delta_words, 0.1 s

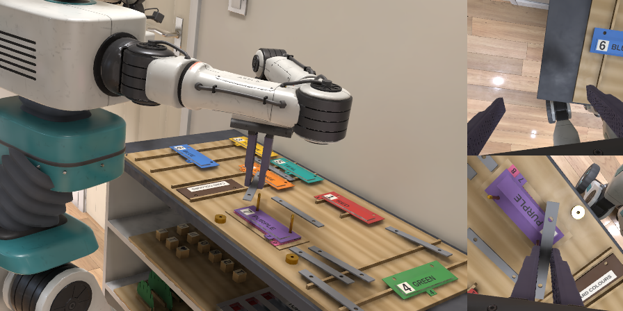R 103 513 1220, -1 100 1, -97 -1 22, 17. L -233 446 1586, 0 100 0, 79 0 -61, 128. Base. Camera 1399, 4 35 94, 99 -11 0

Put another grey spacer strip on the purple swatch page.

R right 23 down 1 near 25 ccw 25 close 8 L right 0
